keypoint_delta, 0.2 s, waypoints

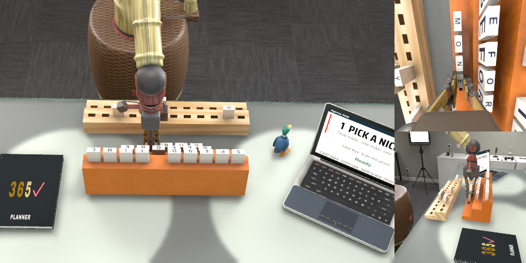R -69 1521 1205, -1 100 0, 2 0 -100, 15. Camera 1590, 3 77 64, 100 -4 0

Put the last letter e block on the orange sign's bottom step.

R500500499499499516499499486
